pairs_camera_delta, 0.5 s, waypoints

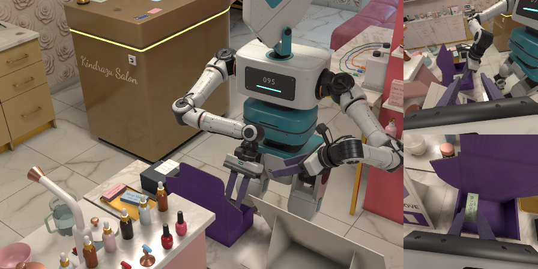R 103 241 1721, -27 95 14, -78 -30 54, 33. L 254 105 1573, -62 23 75, 63 -44 65, 61. Base. Camera 1233, -4 -84 -53

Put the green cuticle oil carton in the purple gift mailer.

R: position x=+3 y=+56 z=+32 rotation rx=-0.1 ry=-0.1 rz=-0.1 grip=-6 | L: position x=+0 y=+0 z=+0 | base forward=+0 left=+0 turn_left=+0.0
